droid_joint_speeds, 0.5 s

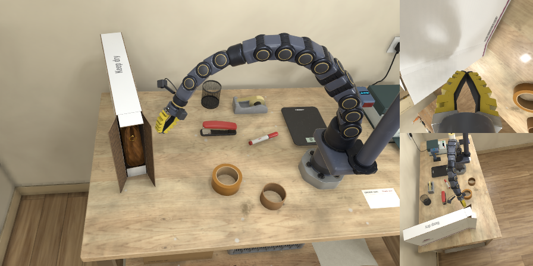R joints 14 16 -3 17 35 13 34, 590 -28 1128, 50 23 -83, -75 -36 -55, 0. Camera 604 670 1878, -12 -66 -74, -99 11 7

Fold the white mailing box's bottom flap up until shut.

[-0.01, 0.12, 0.06, 0.02, 0.03, -0.17, 0.04, 1.00]
